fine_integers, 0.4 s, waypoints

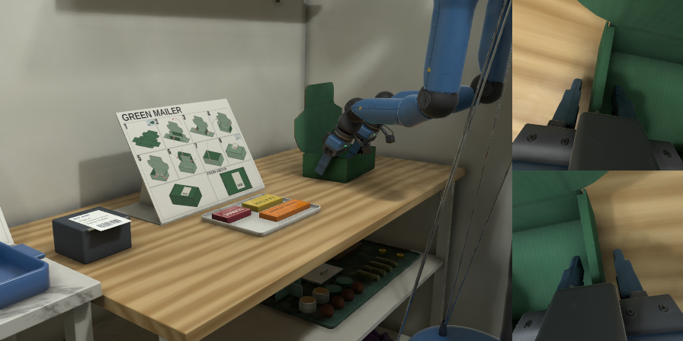R 513 -153 858, 46 4 -89, 7 -100 -1, 44. L 500 79 858, 47 3 -88, 7 -100 0, 44. Base. Camera -332 1520 1255, 59 -77 -24, -79 -61 0
51293,-15347,85770,-30278,-1011,-7470,4437,50009,7881,85765,-30280,-1092,-7644,4421,0,0,0

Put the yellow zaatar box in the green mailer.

47809,-16618,94947,-30321,-906,-4322,4438,46116,8460,95049,-31640,-1283,-4537,4421,-16,24,6
